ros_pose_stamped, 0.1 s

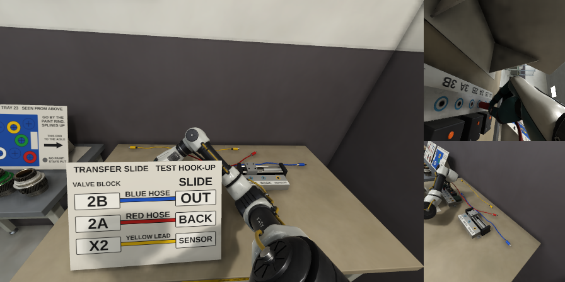R 551 -318 79, 66 19 -73, -26 97 2, 0, tips 14 40 124, 16 53 126, 6 44 66, -10 40 58, -21 40 53. Base. Head -50 30. Camera 82 -72 561, 53 -66 -54, -76 -65 5
pose: {position: {x: 0.5507, y: -0.3179, z: 0.0790}, orientation: {x: -0.118, y: 0.923, z: 0.055, w: 0.362}}
gripper: {position: 0.0000}
thumb: {thumb_x: 0.0140, thumb_y: 0.0397, thumb_z: 0.1235}
index: {index_x: 0.0163, index_y: 0.0529, index_z: 0.1256}
middle: {middle_x: 0.0064, middle_y: 0.0436, middle_z: 0.0659}
ring: {ring_x: -0.0096, ring_y: 0.0402, ring_z: 0.0584}
little: {little_x: -0.0212, little_y: 0.0402, little_z: 0.0529}
base: {forward: 0.0000, left: 0.0000, turn_left: 0.000}
head: {pan: -0.865, tilt: 0.522}

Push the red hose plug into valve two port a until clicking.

pose: {position: {x: 0.5512, y: -0.3197, z: 0.0624}, orientation: {x: -0.117, y: 0.925, z: 0.053, w: 0.357}}
gripper: {position: 0.0001}
thumb: {thumb_x: 0.0153, thumb_y: 0.0457, thumb_z: 0.1220}
index: {index_x: 0.0175, index_y: 0.0451, index_z: 0.1227}
middle: {middle_x: 0.0064, middle_y: 0.0436, middle_z: 0.0649}
ring: {ring_x: -0.0096, ring_y: 0.0412, ring_z: 0.0573}
little: {little_x: -0.0212, little_y: 0.0411, little_z: 0.0520}
base: {forward: -0.0001, left: 0.0000, turn_left: 0.000}
head: {pan: -0.864, tilt: 0.522}
